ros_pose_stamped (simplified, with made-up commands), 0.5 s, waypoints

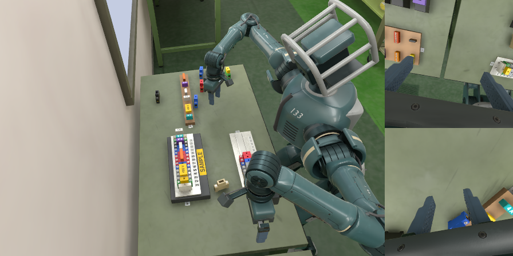R 349 -282 79, 0 0 -100, 59 81 0, 47. L 337 401 279, 0 -1 -100, -1 -100 1, 110. Base. Camera 481 772 1028, -1 -68 -73, -99 9 -7
right_pose: {position: {x: 0.3488, y: -0.2822, z: 0.0794}, orientation: {x: -0.309, y: -0.951, z: 0.001, w: 0.001}}
right_gripper: {position: 0.0469}
left_pose: {position: {x: 0.3374, y: 0.4013, z: 0.2790}, orientation: {x: 1.000, y: -0.004, z: -0.001, w: 0.005}}
left_gripper: {position: 0.1100}
base: {forward: 0.0000, left: 0.0000, turn_left: 0.000}

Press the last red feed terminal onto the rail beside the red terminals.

right_pose: {position: {x: 0.3932, y: -0.4493, z: 0.0761}, orientation: {x: -0.060, y: -0.998, z: 0.002, w: 0.000}}
left_pose: {position: {x: 0.3377, y: 0.4014, z: 0.2791}, orientation: {x: 1.000, y: -0.004, z: -0.001, w: 0.005}}
base: {forward: 0.0000, left: -0.0001, turn_left: 0.000}
